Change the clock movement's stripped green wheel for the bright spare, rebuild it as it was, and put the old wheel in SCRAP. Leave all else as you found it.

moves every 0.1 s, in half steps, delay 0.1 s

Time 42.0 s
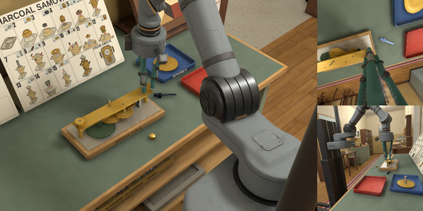C542 R503729523500600500502500600025e523614485

R501500503500380500500
R500500500502382501500
R500500500502382501500
R500500500500382500500
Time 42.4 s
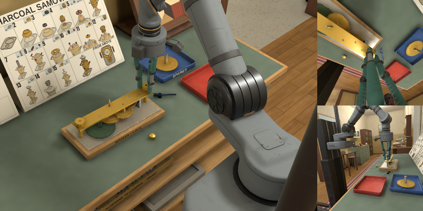C542 R503729523500600500423500564025e524614485

R500500500500390500500
R500498500500432500500
R500494500500476500500
hold
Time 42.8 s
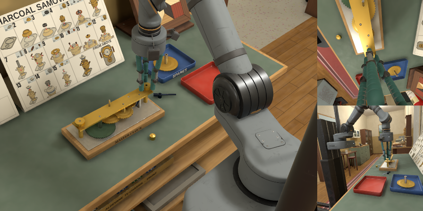C542 R503728523500600500404500527025e526614486

hold
hold
R500488500
R500474500500506500500
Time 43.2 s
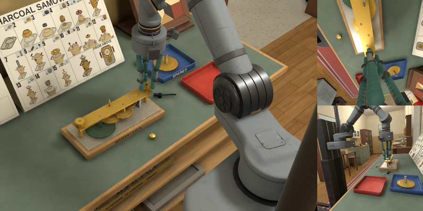C542 R503727523500600500404500528025e526614485

R502466497500536500500e498480482
R506468492500568500500
R516490477498588499500
R530514462498596499500
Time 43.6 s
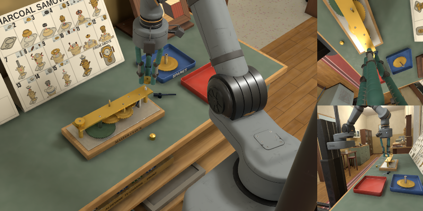C542 R505722521500600500425500566025e526609481

R539536452500598500500
R542550444498598499500
R543558442498598499500
R542560444499598497500
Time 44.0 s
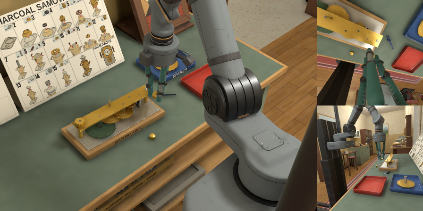C542 R515734508500600500499500600025e527608480

R539560449499598497500
R533556454500598500500
R524548468500600500500
R515538481500596500500
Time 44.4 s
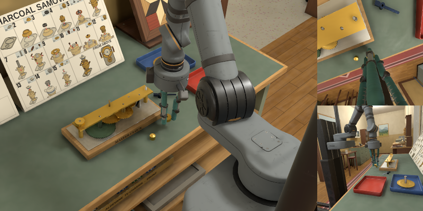C542 R521744500500600500560500580025e526614484

R507530490500580500500
R502522497500560500500
R502516501500534500500
R500512500
